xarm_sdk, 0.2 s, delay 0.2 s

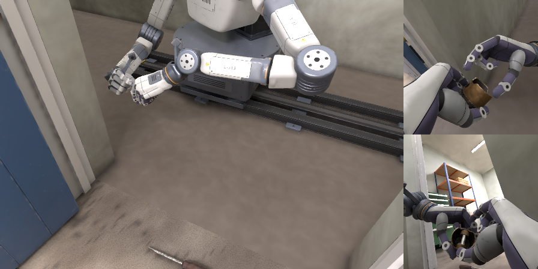R 472 132 246, -27 96 -10, 61 25 75, 37, tips 15 11 124, 15 83 126, 6 43 75, -10 40 66, -21 39 60. L 470 170 218, 10 -37 -92, -94 27 -21, 24, tips 28 -18 124, 15 -67 125, 6 -46 60, -10 -43 55, -22 -42 50. Base. Camera 744 892 746, -42 -61 -67, -82 57 1
right.set_servo_cartesian([471.5, 131.8, 245.7, 97.5, -40.9, -169.3])
right.set_gripper_position(332)
right.move_thumb(14.8, 10.6, 124.4)
right.move_index(15.2, 82.9, 125.5)
right.move_middle(6.2, 43.2, 74.5)
right.move_ring(-9.7, 40.3, 66.3)
right.move_little(-21.5, 39.0, 60.0)
left.set_servo_cartesian([470.4, 170.0, 218.0, -167.4, -18.7, -109.9])
left.set_gripper_position(209)
left.move_thumb(27.6, -18.0, 124.0)
left.move_index(15.1, -67.4, 124.6)
left.move_middle(6.1, -45.8, 60.0)
left.move_ring(-10.4, -43.5, 55.4)
left.move_little(-22.3, -42.1, 50.3)
base.move(0.0, 0.0, 0.0)

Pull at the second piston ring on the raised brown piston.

right.set_servo_cartesian([471.0, 121.2, 247.9, 95.2, -41.0, -164.4])
right.set_gripper_position(335)
right.move_thumb(14.7, 10.7, 124.4)
right.move_index(15.3, 83.1, 125.6)
right.move_middle(6.2, 43.2, 74.6)
right.move_ring(-9.7, 40.3, 66.4)
right.move_little(-21.3, 39.1, 60.1)
left.set_servo_cartesian([465.7, 156.7, 223.8, -164.4, -23.0, -115.0])
left.set_gripper_position(75)
left.move_thumb(21.8, -43.7, 117.9)
left.move_index(17.7, -50.1, 118.6)
left.move_middle(6.2, -44.4, 63.5)
left.move_ring(-10.7, -43.0, 55.9)
left.move_little(-22.0, -42.1, 50.2)
